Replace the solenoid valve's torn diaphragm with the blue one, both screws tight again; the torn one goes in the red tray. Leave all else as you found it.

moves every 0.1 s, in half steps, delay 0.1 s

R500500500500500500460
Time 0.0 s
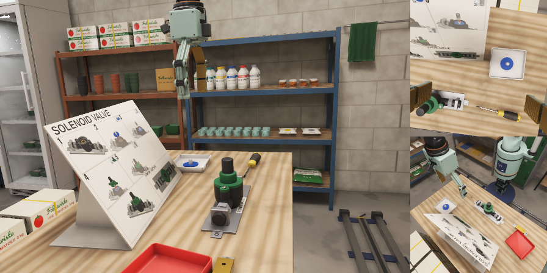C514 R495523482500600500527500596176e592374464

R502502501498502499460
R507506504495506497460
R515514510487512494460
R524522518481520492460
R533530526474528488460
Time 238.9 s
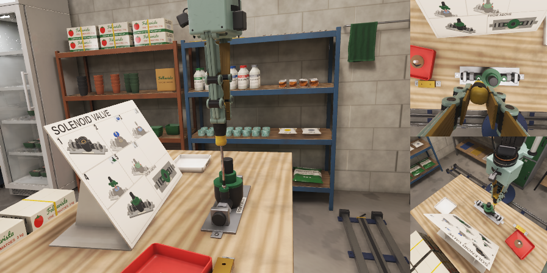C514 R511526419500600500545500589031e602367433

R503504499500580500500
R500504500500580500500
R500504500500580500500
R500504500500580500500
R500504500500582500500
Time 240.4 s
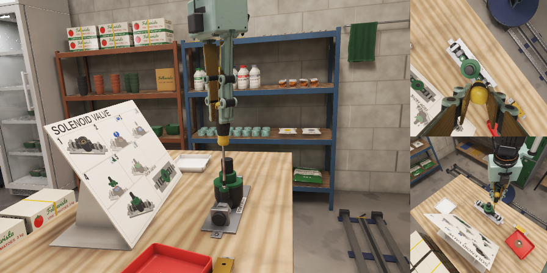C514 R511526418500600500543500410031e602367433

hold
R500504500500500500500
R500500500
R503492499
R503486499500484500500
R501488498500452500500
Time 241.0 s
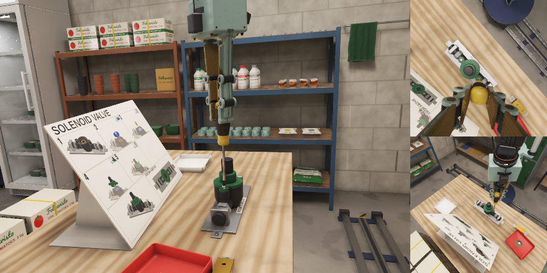C514 R511526418500600500541500409031e602366433

R498496499500428500500
R499500502500422500500
R499500502500422500500
R500500500500422500500
R500500500500422500500
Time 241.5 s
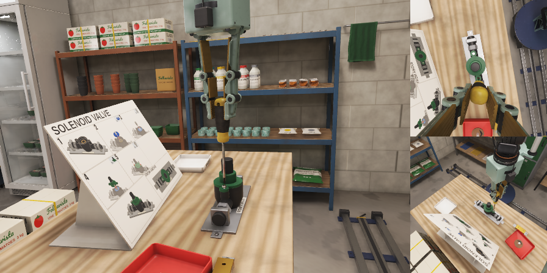C514 R512524419500600500586500449031e603366433

R500498500500422500500
R500498500500422500500
R500500500500420500500
R499500502500420500500
R499500502500422500500
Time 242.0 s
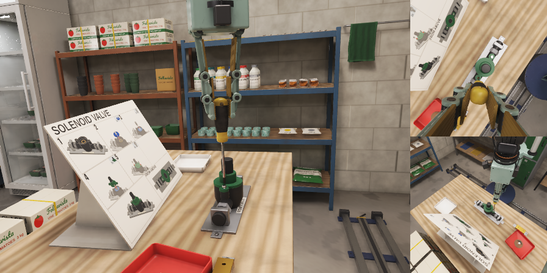C514 R512524418500600500597500523031e603366433

R500500500500422500500
R500500500500422500500
R500500500500422500500
R500500500500420500500
R500500500502420501500
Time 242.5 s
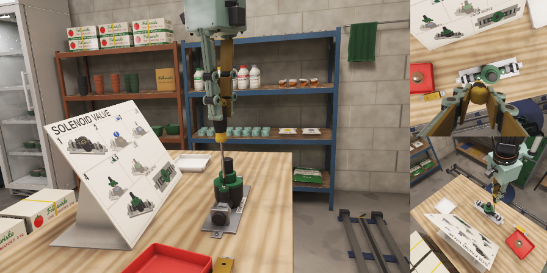C514 R511524419500600500555500583031e603366433

R500500500502422501500
R500500500500422500500
R498500499500420500500
R498500499500420500500
R500500500500422500500
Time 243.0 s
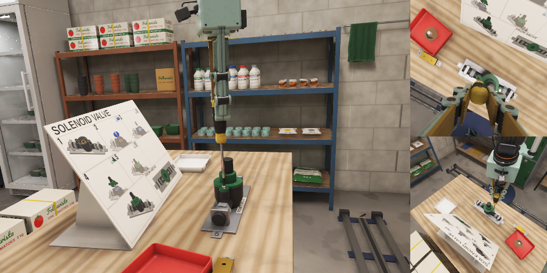C514 R511525419500600500482500598031e603366433

R500500500500422500500
R500500500500422500500
R500500500500422500500
R500500500500420500500
R500500500500420500500
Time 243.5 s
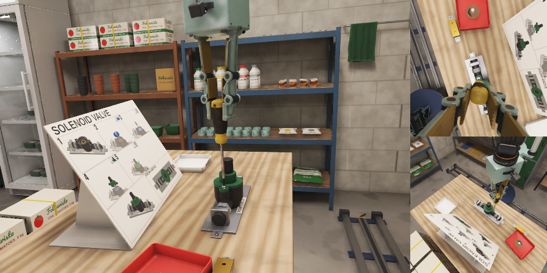C514 R511525419500600500419500559031e602366433

R501500498500420500500
R501502498500422500500
R500502500500422500500
R500500500500426500500
R500500500500432500500
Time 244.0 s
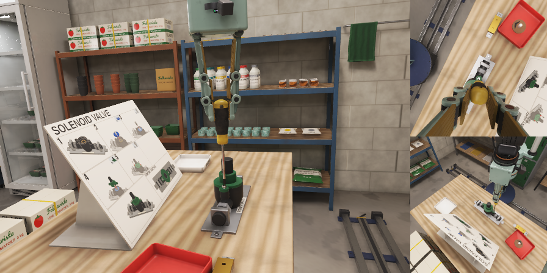C514 R511525418500600500401500486031e602366433

R500500500500454500500
R500500500500482500500
hold
hold
R500504500
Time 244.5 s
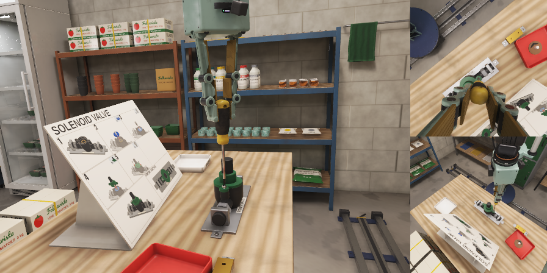C514 R511525418500600500412500453031e602367433

R499508502500504500500
R499508502500532500500
R499506502500564500500
R500506500500578500500
R500506500500580500500
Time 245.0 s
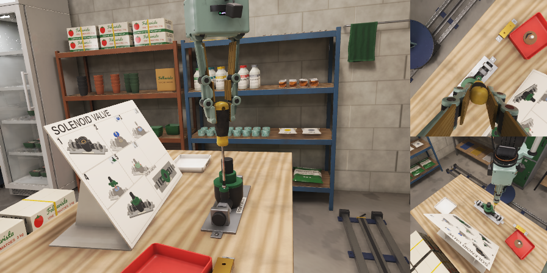C514 R511526419500600500403500477031e601367433

R500506500500580500500
R500506500500580500500
R500506500500580500500
R502506501500580500500
R502506501500580500500
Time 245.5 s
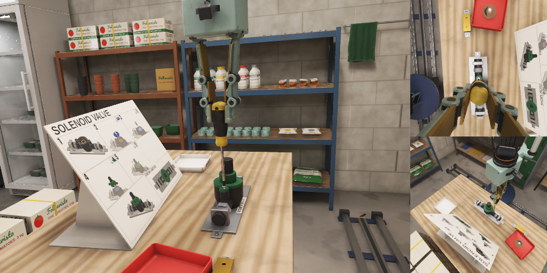C514 R511526419500600500414500551031e601367433

R500506500500580500500
R500506500500580500500
R500506500500580500500
R500506500500580500500
R500506500500578500500
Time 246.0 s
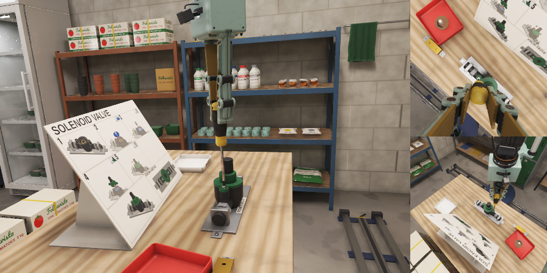C514 R511526419500600500473500596031e602367433

R500506500500578500500
R502506501500580500500
R500506500500580500500
R500506500500580500500
R500506500500580500500
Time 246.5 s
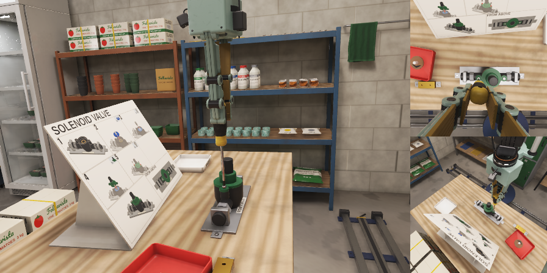C514 R511526419500600500546500589031e602367433

R500506500500580500500
R500506500500580500500
R500506500500580500500
R502506501500580500500
R502506501500580500500
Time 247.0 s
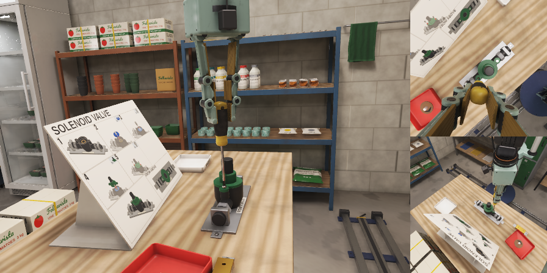C514 R511526418500600500595500532031e601367433

R500506500500580500500
R500506500500580500500
R500506500500580500500
R500506500500578500500
R500506500500580500500
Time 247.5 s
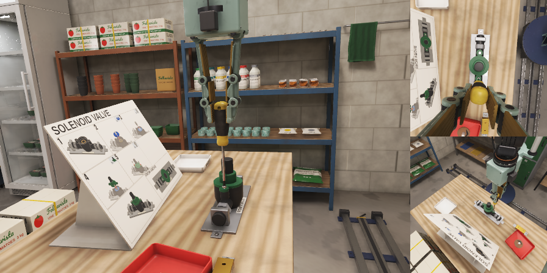C514 R511526418500600500590500457031e602367433

R500506500500578500500
R500506500500572500500
R500506500500556500500
R502506501500528500500
R502506501500508500500
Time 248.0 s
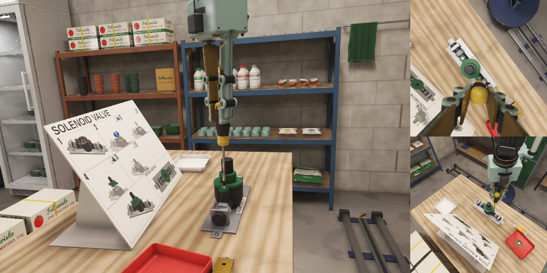C514 R511526418500600500544500410031e601367433

R500506500
hold
R501502498
R503492499
R503486499500488500500
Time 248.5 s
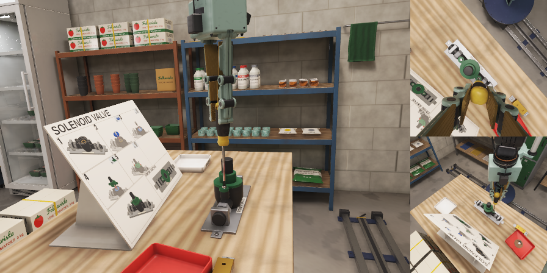C514 R511526418500600500541500409031e602367433

R500488500500456500500
R498496499500430500500
R500500500500422500500
R502500501500422500500
R499500502500422500500
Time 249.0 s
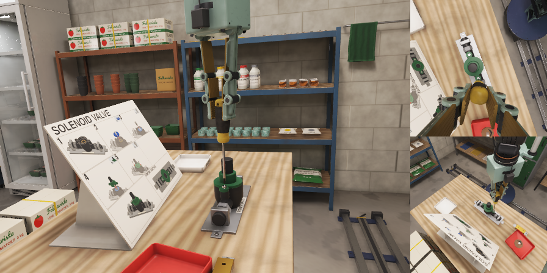C514 R512525418500600500576500436031e603366433

R499500502500420500500
R500500500500422500500
R500498500500422500500
R500500500500420500500
R500500500500420500500
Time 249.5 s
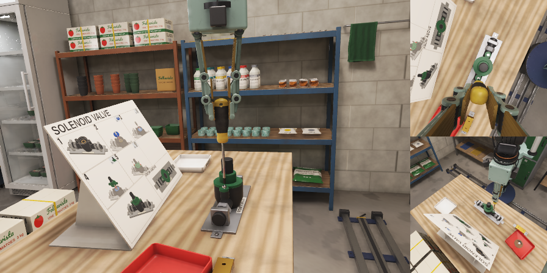C514 R512525419500600500600500506031e603366433

R500500500500422500500
R499498502500422500500
R499500502500422500500
R500500500500422500500
R500500500502420501500
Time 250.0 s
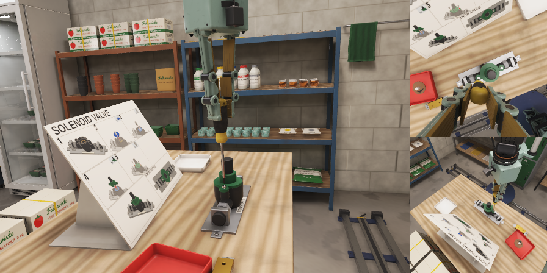C514 R511525419500600500568500573031e603366433

R500500500502420501500
R500500500500422500500
R500500500500422500500
R500500500500420500500
R500500500500420500500
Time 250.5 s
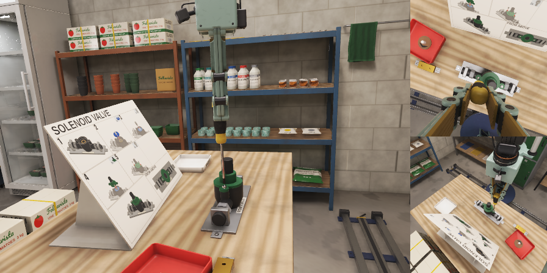C514 R511525419500600500499500600031e603366433

R498500499500422500500
R498500499500422500500
R500500500500422500500
R500500500500420500500
R500500500500420500500
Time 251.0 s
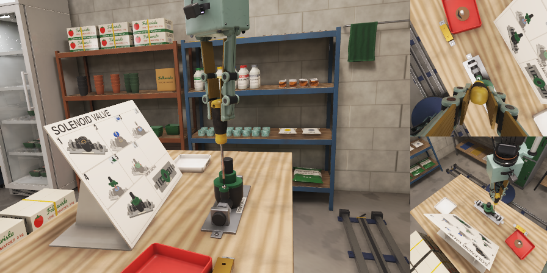C514 R511525419500600500430500571031e602366433

R500502500500422500500
R500502500500422500500
R500500500500420500500
R500500500500420500500
R500500500500426500500
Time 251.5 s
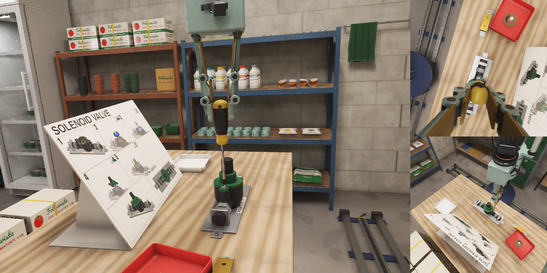C514 R511525419500600500400500503031e602367433

R501502498499432502500
R501500498499452502500
R500500500500480500500
hold
hold
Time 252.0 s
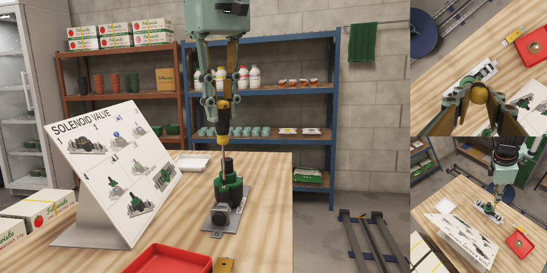C514 R511525418500600500411500454031e602366433

R500498500
R499498502
R498500503500498500500
R499502502
R500506500500506500500
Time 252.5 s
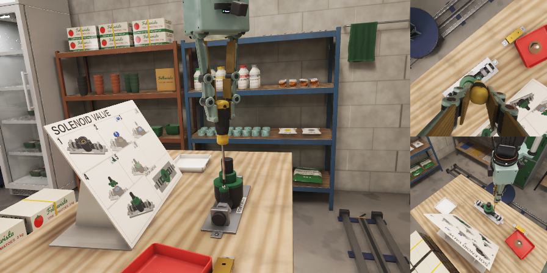C514 R511525419500600500412500453031e602367433

R500506500502534501500
R500506500502564501500
R500504500502578501500
R502504501500578500500
R502504501500578500500
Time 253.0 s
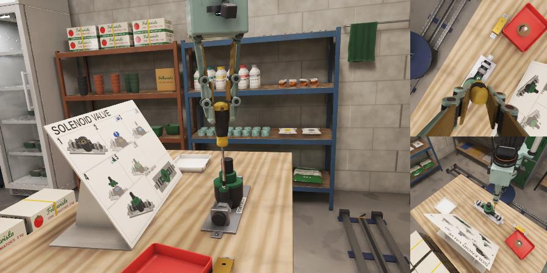C514 R511526419500600500400500492031e601367433

R502504501500580500500
R500504500502580501500
R500504500500578500500
R500504500500578500500
R500504500500580500500
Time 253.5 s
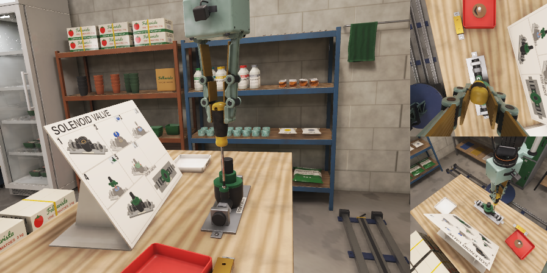C514 R511526419500600500422500563031e601367433

R501504498502580501500
R500504500502580501500
R500504500500580500500
R500504500500578500500
R500504500500578500500
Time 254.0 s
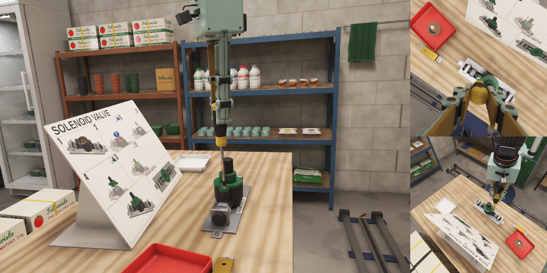C514 R511526419500600500488500599031e601367433

R500504500502580501500
R500504500500580500500
R500504500500578500500
R500504500502580501500
R500504500502580501500
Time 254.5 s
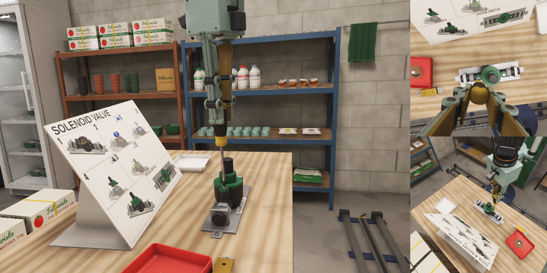C514 R511526419500600500559500581031e601367433

R500504500502580501500
R500504500500580500500
R500504500500578500500
R502504501502578501500
R502504501502580501500
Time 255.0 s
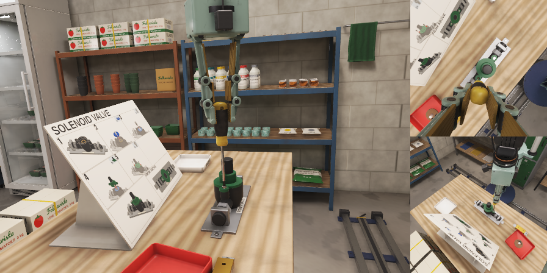C514 R511527418500600500599500517031e601367433

R500504500500580500500
R500504500500578500500
R500504500500578500500
R500504500502580501500
R500504500500578500500
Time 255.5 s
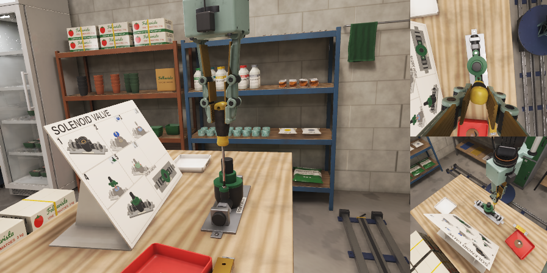C514 R511527418500600500583500444031e601367433

R500504500500570500500
R500504500500556500500
R500504500500530500500
hold
hold
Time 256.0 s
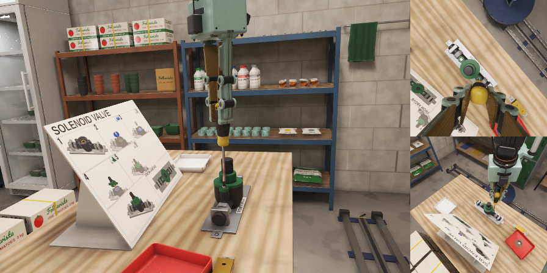C514 R511527418500600500541500409031e601367433

hold
R501494498
R501486498502494501500
R501486498502466501500
R500494500500434500500
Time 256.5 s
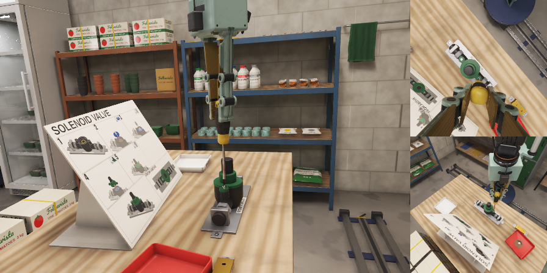C514 R511525418499600500545501411031e602366433

R500500500498422499500
R500500500498422499500
R500500500500422500500
R500500500502422501500
R502498501500422500500
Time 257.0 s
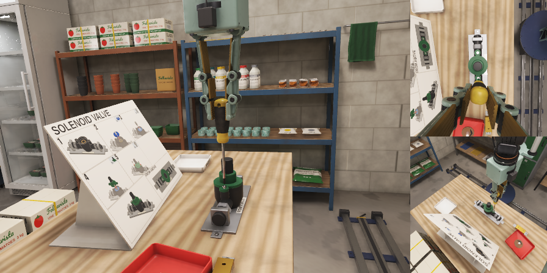C514 R512525418500600500593500464031e603366433

R502498501500422500500
R499500502500422500500
R500500500500422500500
R500500500500420500500
R500500500500420500500
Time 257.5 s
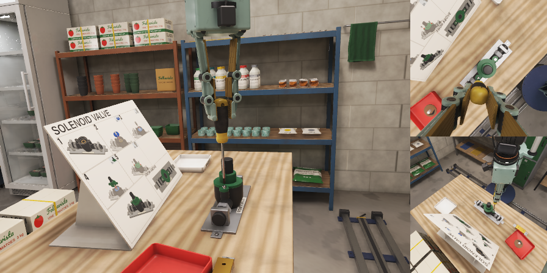C514 R512525418500600500592500539031e603366433

R499500502500422500500
R499500502500422500500
R500500500502420501500
R500500500502420501500
R500498500500422500500
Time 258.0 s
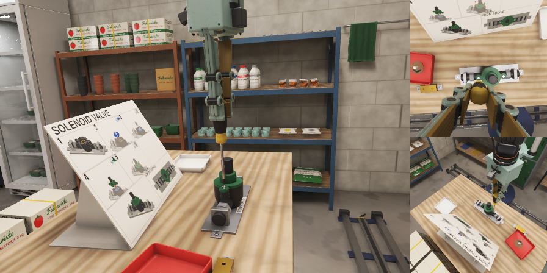C514 R512525419500600500540500592031e603366433

R499500502500422500500
R499500502500420500500
R500500500500420500500
R500500500500422500500
R500500500502422501500
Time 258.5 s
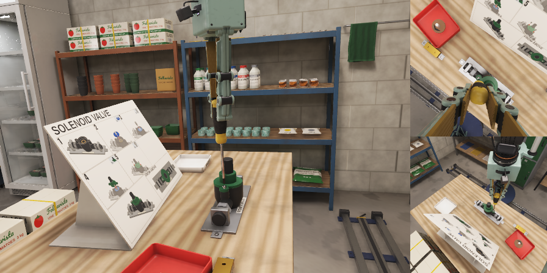C514 R511525419500600500465500594031e603366433

R500500500502422501500
R498500499500420500500
R498500499500420500500
R500502500500422500500
R500500500500422500500
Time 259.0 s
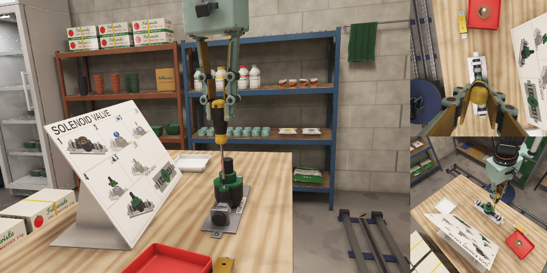C514 R511525419500600500410500544031e602366433

R498500499500422500500
R500500500500420500500
R500502500500422500500
R500502500500430500500
R500500500500446500500
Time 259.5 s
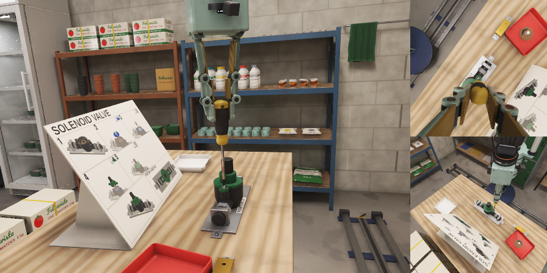C514 R511525419500600500404500471031e602367433

R500500500500472500500
R500500500500492500500
hold
hold
R500502500
R500506500500504500500
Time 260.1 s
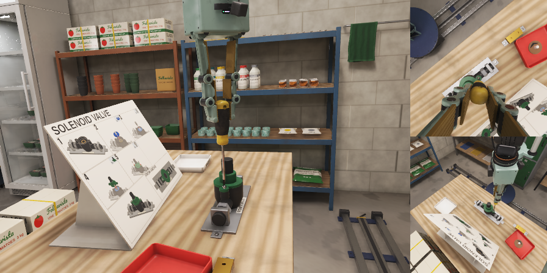C514 R511526419500600500411500453031e602367433

R500508500500532500500
R500506500500564500500
R500504500500578500500
R500504500500578500500
R502504501500580500500
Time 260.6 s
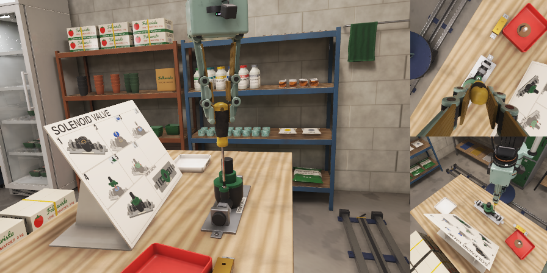C514 R511527419500600500400500492031e601367433

R502504501500580500500
R500504500500578500500
R500504500500580500500
R500504500500580500500
R502504501500580500500
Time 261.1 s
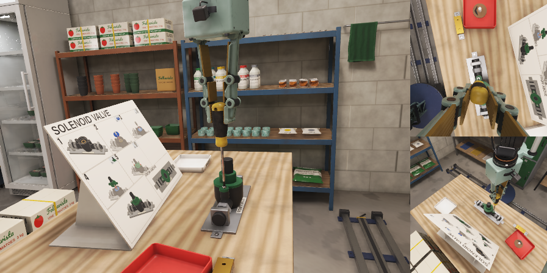C514 R511527419500600500422500563031e601367433

R500504500500580500500
R500504500500580500500
R500504500500578500500
R500504500500578500500
R501504498500580500500
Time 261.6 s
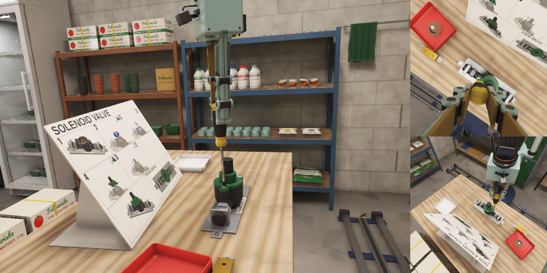C514 R511527419500600500487500599031e601367433

R500504500500580500500
R500504500500580500500
R500504500500580500500
R500504500500580500500
R500504500500580500500
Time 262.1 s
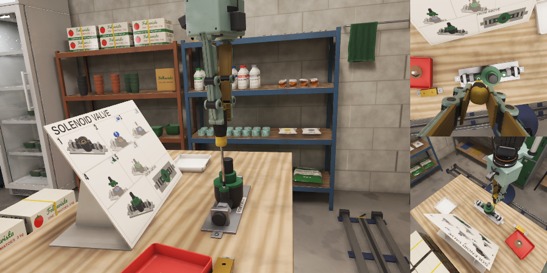C514 R511527419500600500559500580031e601367433

R500504500500580500500
R501504498500578500500
R501504498500578500500
R500504500500580500500
R500504500500580500500
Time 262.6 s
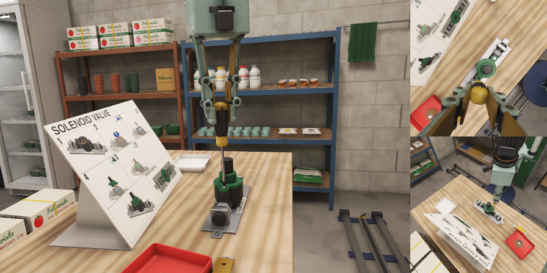C514 R511527418500600500598500517031e601367432

R500504500500580500500
R502504501500580500500
R500506500500578500500
R500506500500578500500
R500506500500578500500
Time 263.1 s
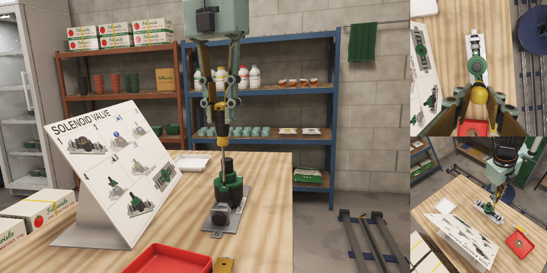C514 R511527418500600500583500444031e601367433

R500504500500572500500
R500504500500556500500
R500504500500530500500
hold
hold
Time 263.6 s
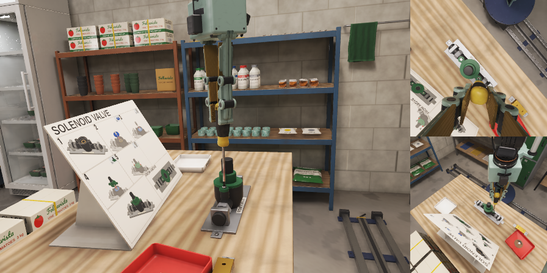C514 R511527418500600500541500409031e601367433

R501494498
R501486498500494500500
R501486498500466500500
R498494499500434500500
R500500500500422500500
